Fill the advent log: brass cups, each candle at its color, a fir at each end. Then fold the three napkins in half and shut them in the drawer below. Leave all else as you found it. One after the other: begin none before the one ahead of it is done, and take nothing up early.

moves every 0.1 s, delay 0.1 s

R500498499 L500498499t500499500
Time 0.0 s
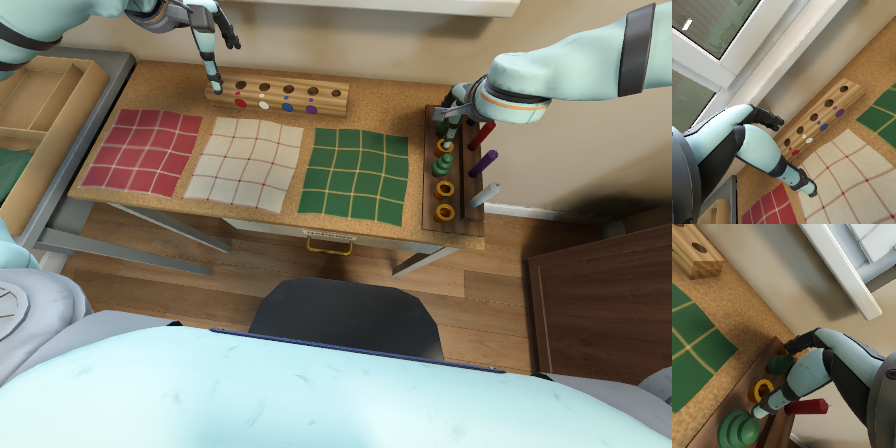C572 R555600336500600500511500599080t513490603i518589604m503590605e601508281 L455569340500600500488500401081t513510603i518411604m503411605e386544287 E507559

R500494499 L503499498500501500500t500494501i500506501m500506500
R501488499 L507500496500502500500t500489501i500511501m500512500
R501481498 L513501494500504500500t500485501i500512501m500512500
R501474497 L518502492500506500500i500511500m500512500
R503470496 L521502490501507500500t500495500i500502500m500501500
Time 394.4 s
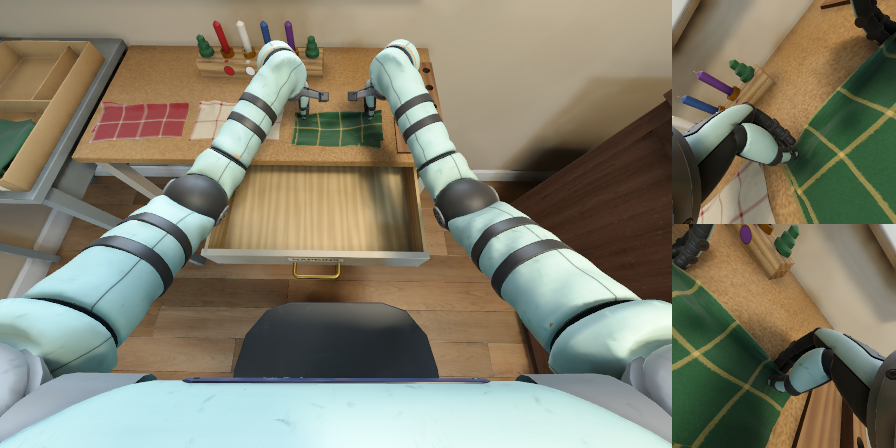C568 R523620380500600495492505600011t513526604i518550605m504550605e554586292 L480620379500600495497495400003t513468605i518454606m503452606e445585292 E500555

Rt500505500i500495500m500495500 Lt500494499i500507498m500506499
Rt499505500i500494500m500495500 Lt500492499m500506500
Rt499505500i500494499m500495500 Lt500494499i500503499m500506500
Rt500505500i500494499m500495500 Li499503499m500501499
Rt500505500i500494498m500495500 Lt501488497i499508498m500504498
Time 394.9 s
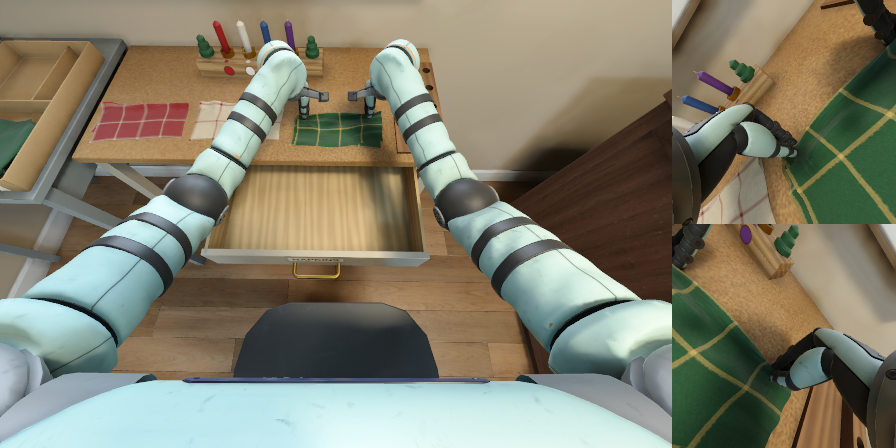C568 R523620380500600495492505600000t513532605i518543606m504542606e554586292 L480620379500600495497495400000t512467606i519456606m503458607e445585292 E500555

Rt500507500 Lt501484495i498511496m501505497
Rt500506499i499498499m500498499 Lt501484495
Rt501510497i498494498m500496498 Lt501483495
Rt501515495i498490496m500494497 Li499511496
Rt501516495m500493497
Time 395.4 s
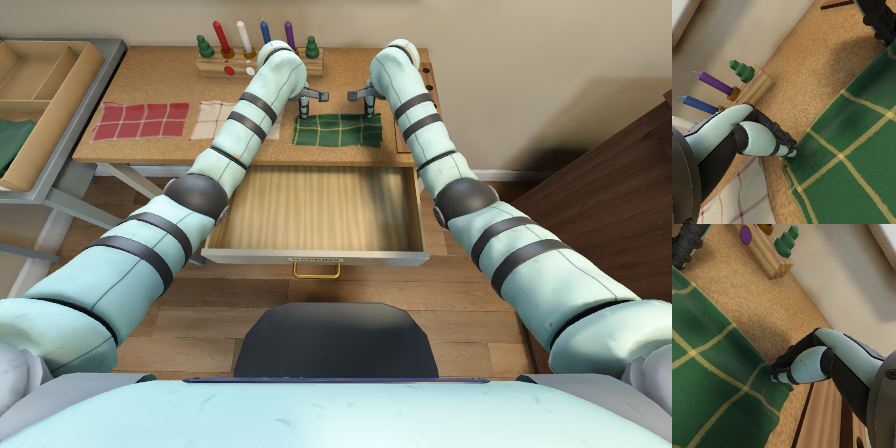C568 R523620380500600495492505600000t512533606i518543606m504541607e554586292 L480620379500600495497495400000t512466606i517457606m504458606e445585292 E500555

hold
Lm500506497
hold
Rt501515495
hold
R501498499 L500498499
R501496499 L500496498
R500493498501501500500 L500493498501500500500
R500490498e503498502 L499490498
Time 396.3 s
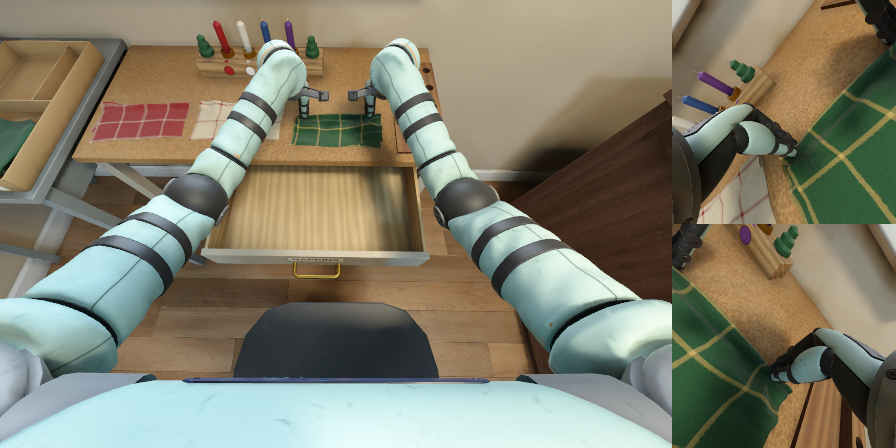C568 R524620380500600495492505600000t513533606i518542606m503540606e554586292 L480620379500600495497495400000t512466606i518457606m503458606e445585292 E500555

R500487498502500500500e506496503 L499488498502501500500e495495503
R500485497502500500500e506496502 L500486498
R501484497502501500500e506496503 L500483497502500500500
R500482496502501500500e508495504 L500482496502500500500
R500480496e510493505 L500481496
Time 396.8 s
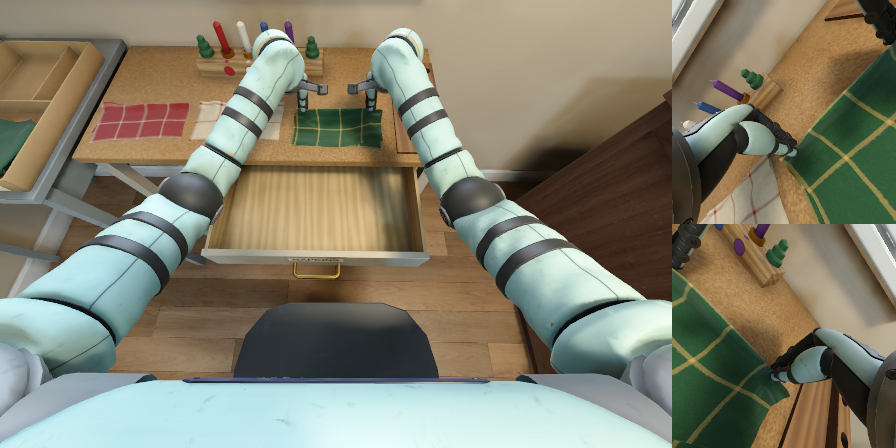C568 R524614380501600498493502600000t513534606i518542606m503539606e557586292 L480614379500600498497498400000t512466606i518457606m503458606e443585292 E500555

R500480495501500500500e510492505 L500480495501501500500
R500481494e508494504 L500481494
R500481493e503495503 L500481493
R500481493 L500481493
R500480492 L499481493
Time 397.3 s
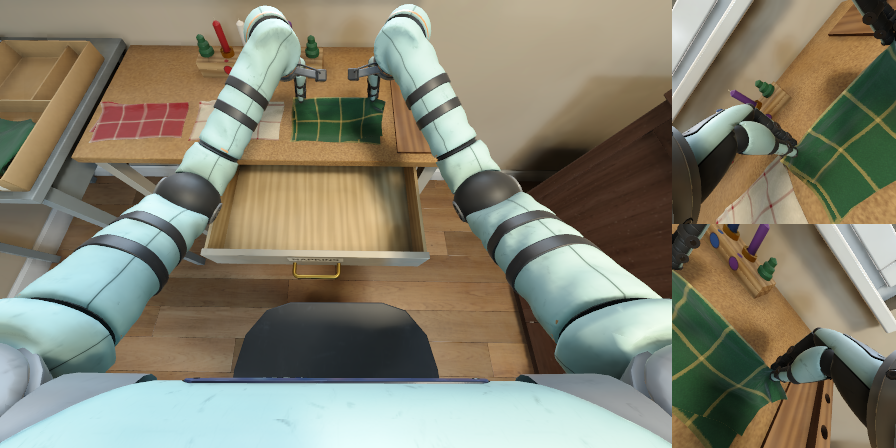C568 R523604377501600500494500600000t513534606i518542606m503539606e562583294 L480604376500600500496500400000t512466606i518457606m503458606e442584292 E500555

R500481492 L500482492
R500482492 L500482492
R500483490 L500482491e498496502
R500484489 L500484489e496496502
R500486487 L500485488e498499500
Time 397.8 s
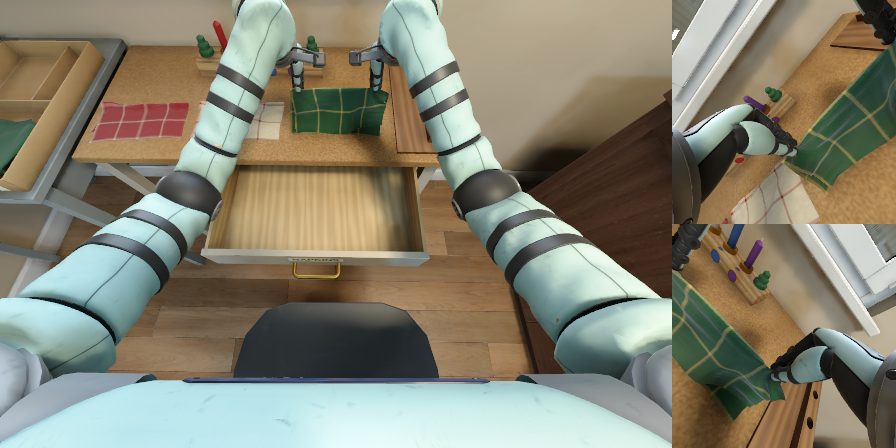C568 R523594373500600500494500600000t513534606i518542606m503539606e561583294 L480594373500600500496500400000t512466606i518457606m503458606e442583293 E500555

R500487485500500500500 L500487486
R500489484 L500489484
R501490484e502504498 L500490483
R501491483e507502499 L500491483500500500500e499505497
R500493482e507503498 L500493483e493502498
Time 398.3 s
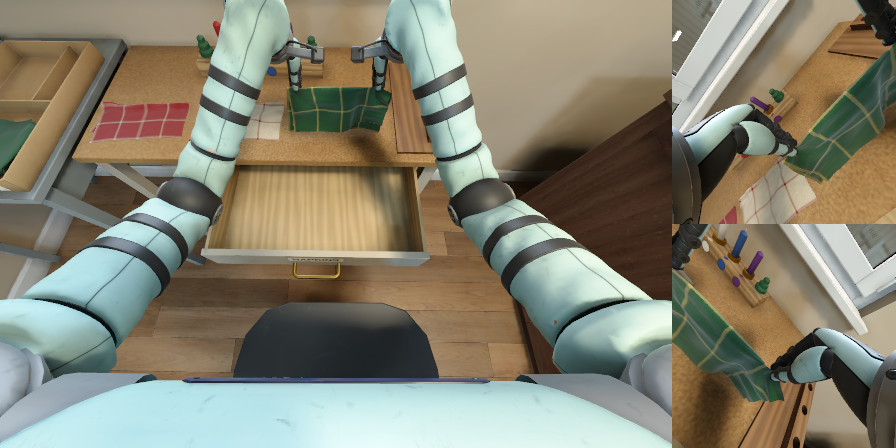C568 R524588366500600501493499600000t513534606i518542606m503539606e561586292 L480588365500600500496500400000t512466606i518457606m503458606e443586292 E500555

R500495482e503505496 L500495482e492502498
R500496482 L499496482
R500496484 L499497484
R500498486e503504497 L500498486
R500498488e507501499 L500497489
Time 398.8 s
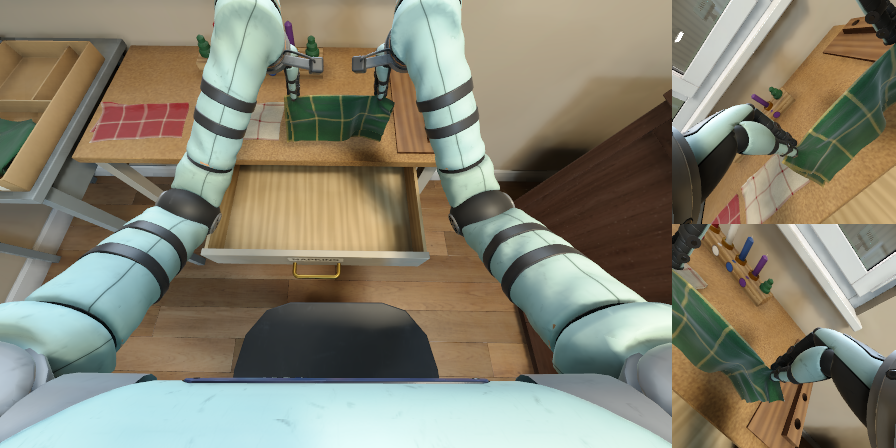C568 R524586357500600501494499600000t513534606i518542606m503539606e562589290 L480586356500600501496501400000t512466606i518457606m503458606e441589289 E500555

R500498491e507500500 L500497491e497501499
R500498493e505500500 L500499493e492498501
R500498495 L500499495e492497502
L500498496e494497502
R500499498
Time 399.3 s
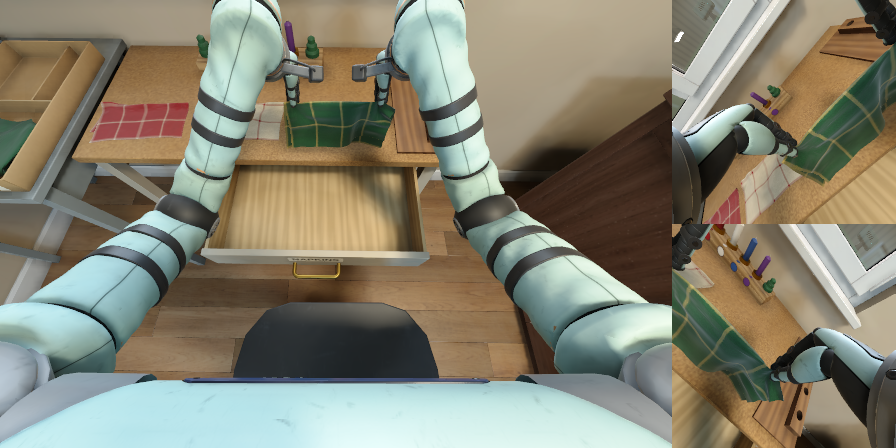C568 R524586353500600501494499600000t513534606i518542606m503539606e564590289 L480586352500600501496501400000t512466606i518457606m503458606e439590288 E500555

hold
hold
hold
hold
hold
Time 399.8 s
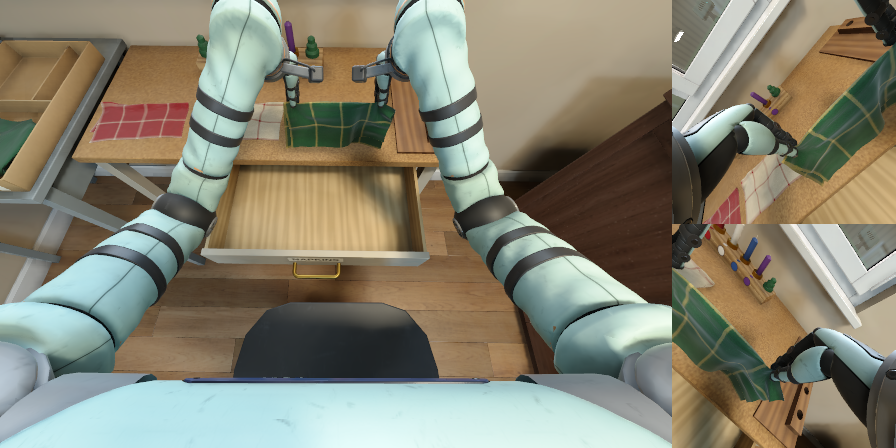C568 R524586352500600500494500600000t513534606i518542606m503539606e564590289 L480586352500600500496500400000t512466606i518457606m503458606e439590288 E500555

hold
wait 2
B499499500
B491494500
B479485500
B468477501
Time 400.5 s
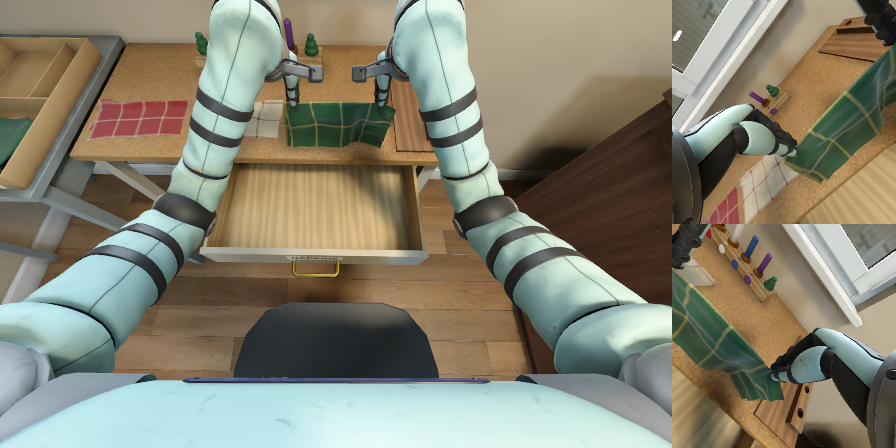C568 R524587352501600500494500600000t513534606i518542606m503539606e565590288 L480587351500600500496500400000t512466606i518457606m503458606e439589288 E500555

B463473501
B465474500
L499500501 B474480500
B487490501
hold
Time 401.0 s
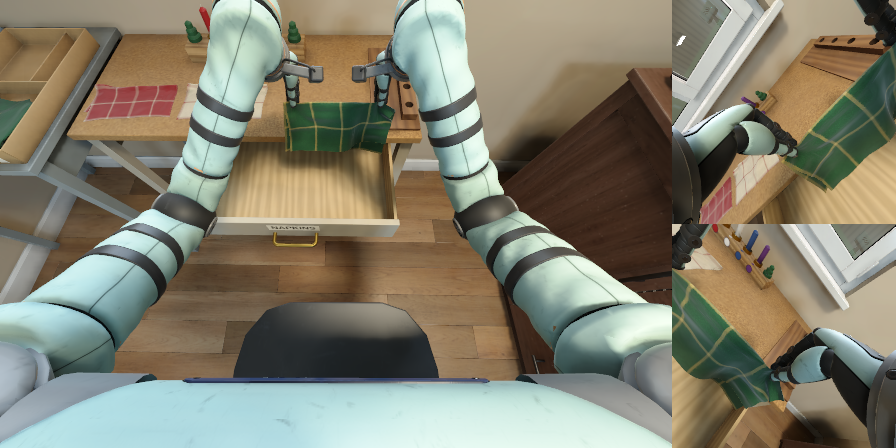C567 R523586354500600501493499600000t513534606i518542606m503539606e562591292 L479585353499600501496501400000t512466606i518457606m503458606e436590292 E500555

hold
hold
hold
hold
hold
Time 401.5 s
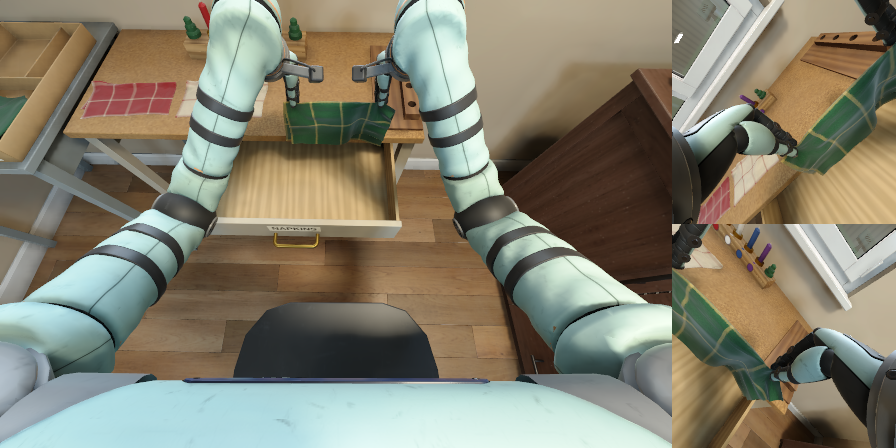C568 R524586352500600500494500600000t513534606i518542606m503539606e564590289 L480586352500600500496500400000t512466606i518457606m503458606e439590288 E500555

hold
hold
R500498499
R500498498
R500498498
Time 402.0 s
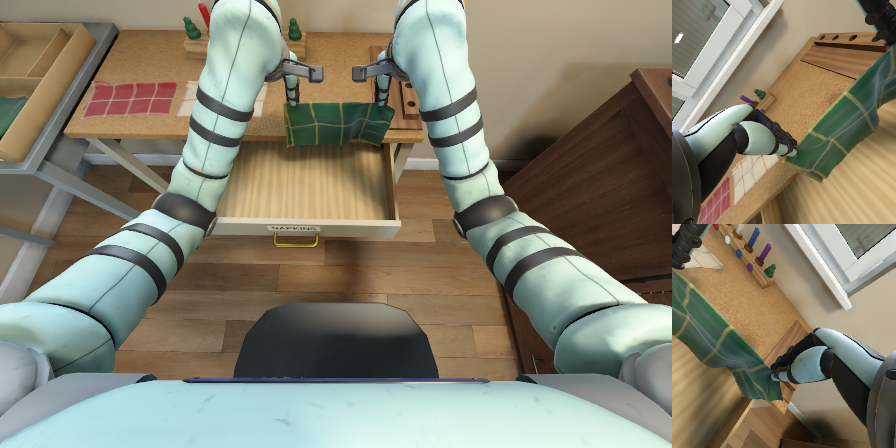C568 R524586352500600500494500600000t513534606i518542606m503539606e564590289 L480586352500600500496500400000t512466606i518457606m503458606e439590288 E500555

hold
hold
hold
R500499497 L500499497
R500500494 L500500494
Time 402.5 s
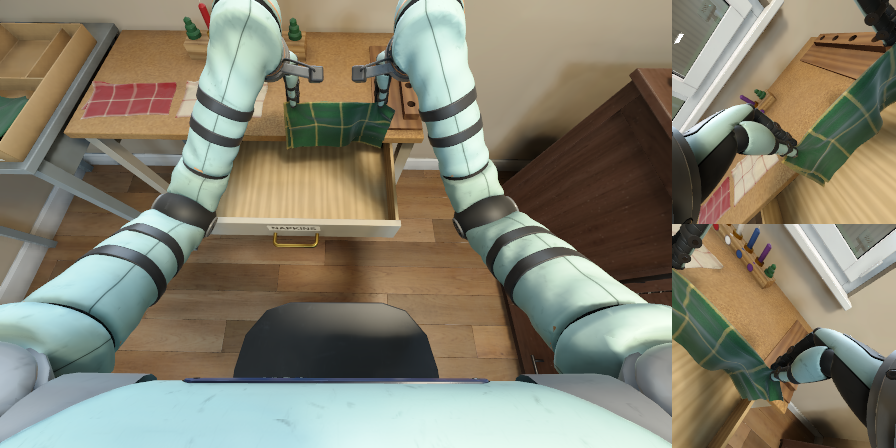C568 R524586352500600500494500600000t513534606i518542606m503539606e564590289 L480586352500600500496500400000t512466606i518457606m503458606e439590288 E500555

R500501491 L500501491
R500501488 L500501489
R500502486 L500502486
R500503484 L500504484
R500504482e506507493 L500504482
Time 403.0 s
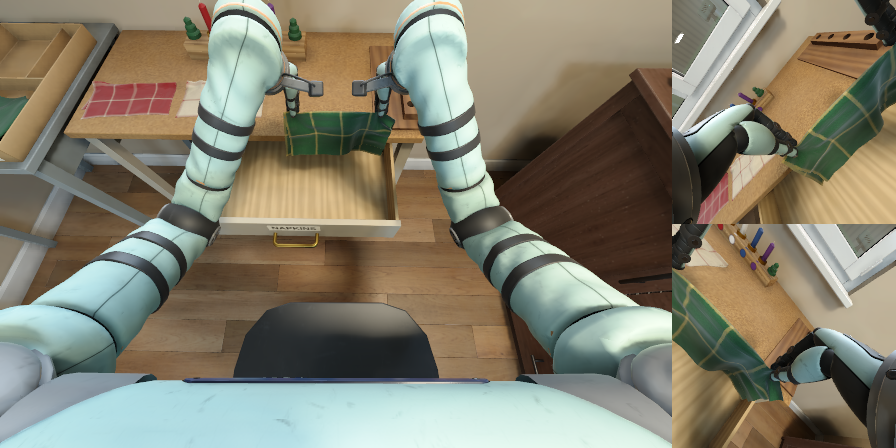C568 R524588347500600501494499600000t513534606i518542606m503539606e564594286 L480588346500600501496501400000t512466606i518457606m503458606e439593286 E500555

R500505481e512505494 L500505481
R501505480e508507493 L500505481e494507493
R501504480e502509490 L500505481e488504495
R500504481e500510490 L500505481e492506493
R499504481e505507492 L500504481
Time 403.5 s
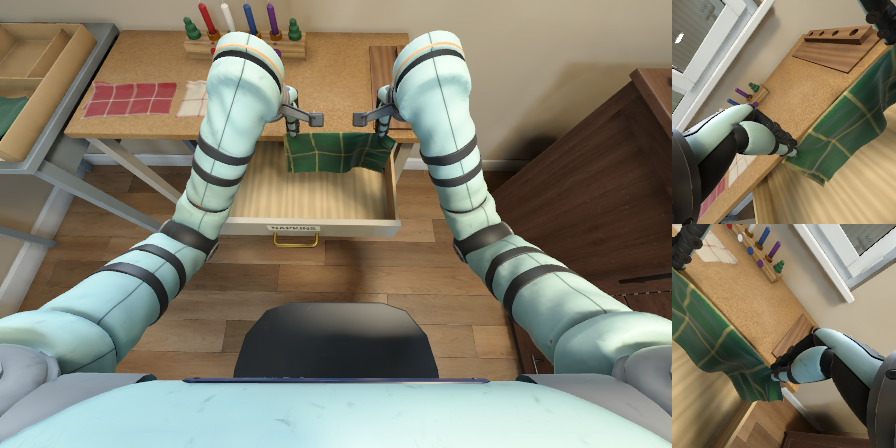C568 R524591337500600501494499600000t513534606i518542606m503539606e566599281 L480592336500600501496501400000t512466606i518457606m503458606e437599280 E500555

R500505481e510505494 L500505481499500500500
R501505481e508505492 L500505482
R500506481 L500506482e493506492
R500507482 L500508483e485502495
R499509484 L500510485e486503493
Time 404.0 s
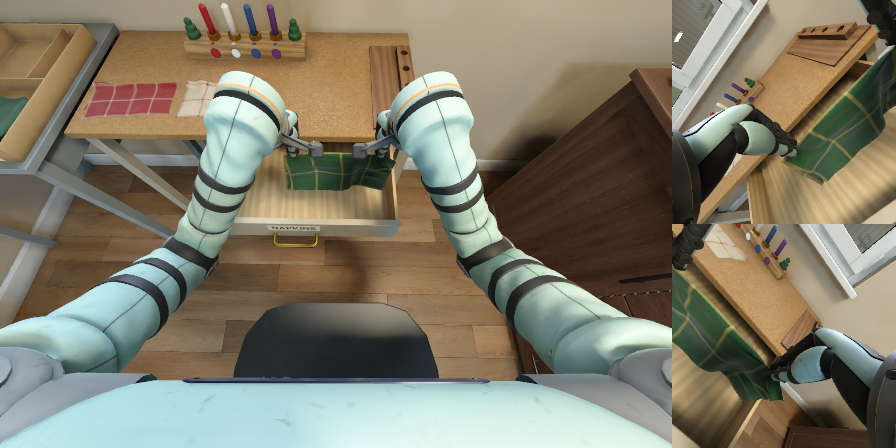C568 R524595327500600501494499600000t513534606i518542606m503539606e569603275 L480596327500600500496500400000t512466606i518457606m503458606e436604275 E500555

R500511486 L500512486e489505490
R501512486 L500513487
R500513487 L500513487
R500514488 L500513488
R500514488 L500513489
